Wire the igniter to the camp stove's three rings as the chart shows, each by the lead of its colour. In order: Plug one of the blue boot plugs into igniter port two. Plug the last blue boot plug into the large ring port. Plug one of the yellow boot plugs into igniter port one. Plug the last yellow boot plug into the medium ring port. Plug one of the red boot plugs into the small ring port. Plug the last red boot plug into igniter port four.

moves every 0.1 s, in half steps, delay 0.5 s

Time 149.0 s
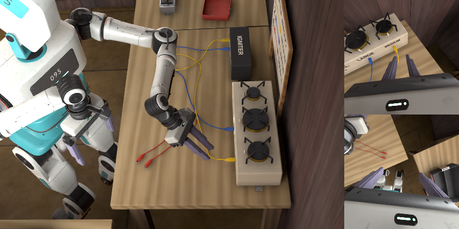C553 R415780432500600500444500417128e347725404 L497833451556578472455501411032e466786545

L413504508508582503500
L415508510508582503500
L415518512506580501500
L418530515506578499500
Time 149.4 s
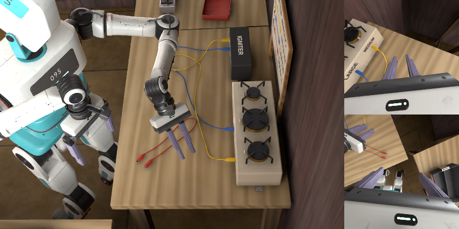C553 R416780432500600500444500417128e347725404 L478834452528582449411501454032e467786561

L434534514504564498500
L453532510502546498500
L475520506502526498500
hold
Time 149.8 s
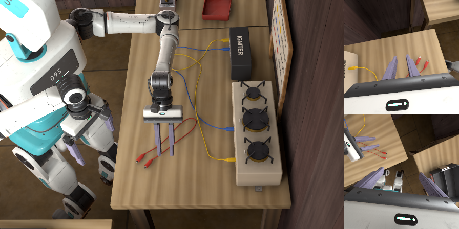C553 R416780432500600500444500417128e347725404 L459835454493585447401501515032e467786565

hold
L500500500
hold
hold
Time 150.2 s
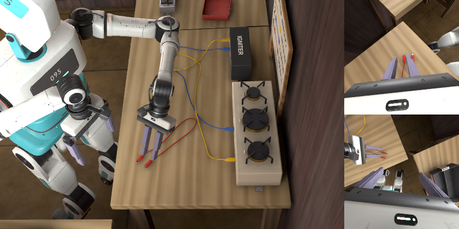C553 R416780432500600500444500417128e347725404 L444842457471586459419501559032e466789560

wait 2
L500520500
L500538502500500502500
L500544502
L502540500
L500532500
L500522500
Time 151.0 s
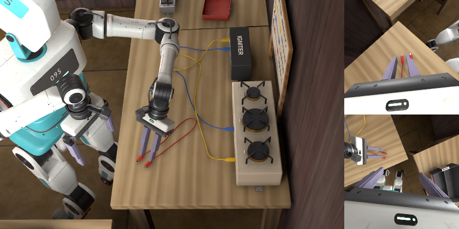C553 R416780432500600500444500417128e347725404 L443843457470587461421501562032e466790559

L500512500
hold
hold
L500502500500500500468
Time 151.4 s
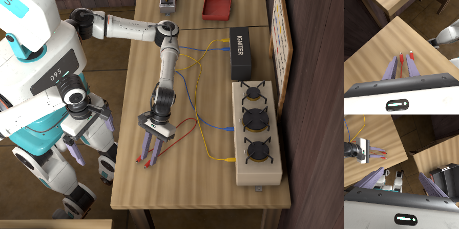C553 R416780432500600500444500417128e347725404 L443852457469586461421500562032e465794559

hold
hold
hold
hold
hold
